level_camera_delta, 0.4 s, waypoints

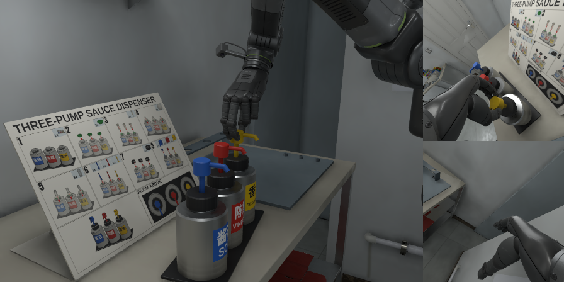R 649 51 1510, 0 100 0, -82 0 57, 96, tips 15 -12 123, 21 106 124, 4 106 125, -13 107 122, -28 104 102. L 57 213 827, 0 100 0, 50 0 87, 23, tips 15 -27 124, 23 -65 125, 6 -64 125, -9 -41 58, -21 -40 53. Base. Camera 421, 0 27 96, 100 0 0

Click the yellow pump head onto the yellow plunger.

R500500500t500500500 L500500501496492498485t501485496i499506498m500508497r499499499l500499498 B500500500
